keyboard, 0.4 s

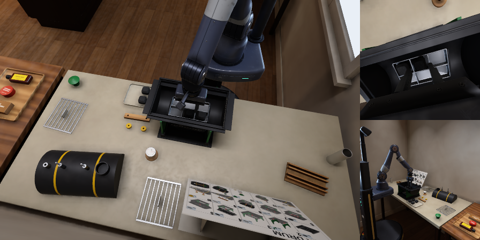R 50 722 437, -1 100 0, -98 -1 20, 44. Base. Camera 1630, 1 88 47, 100 -1 0

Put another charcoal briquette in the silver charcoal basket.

> a25 r61 w11 q12 z5
